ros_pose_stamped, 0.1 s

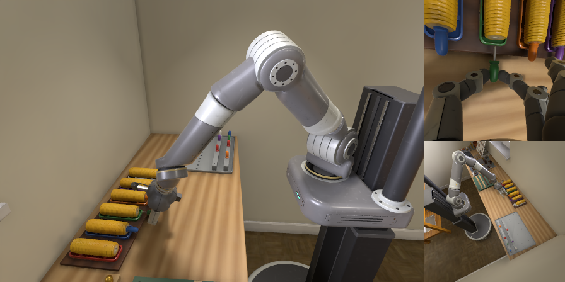R 649 31 49, 35 -31 -88, -6 -95 31, 11, tips 0 -19 175, 30 95 176, 0 15 177, -30 96 176. Base. Camera 413 692 660, 4 -90 -43, -100 -4 1
pose: {position: {x: 0.6489, y: 0.0307, z: 0.0491}, orientation: {x: 0.971, y: -0.003, z: 0.179, w: 0.161}}
gripper: {position: 0.0113}
thumb: {thumb_x: 0.0000, thumb_y: -0.0194, thumb_z: 0.1752}
index: {index_x: 0.0303, index_y: 0.0948, index_z: 0.1761}
middle: {middle_x: 0.0000, middle_y: 0.0152, middle_z: 0.1774}
ring: {ring_x: -0.0303, ring_y: 0.0958, ring_z: 0.1761}
base: {forward: 0.0000, left: 0.0000, turn_left: 0.000}

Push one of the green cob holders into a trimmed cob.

pose: {position: {x: 0.6511, y: 0.0289, z: 0.0440}, orientation: {x: 0.970, y: -0.004, z: 0.183, w: 0.161}}
gripper: {position: 0.0000}
thumb: {thumb_x: 0.0000, thumb_y: -0.0117, thumb_z: 0.1727}
index: {index_x: 0.0303, index_y: 0.0944, index_z: 0.1762}
middle: {middle_x: 0.0000, middle_y: 0.0026, middle_z: 0.1723}
ring: {ring_x: -0.0303, ring_y: 0.0955, ring_z: 0.1762}
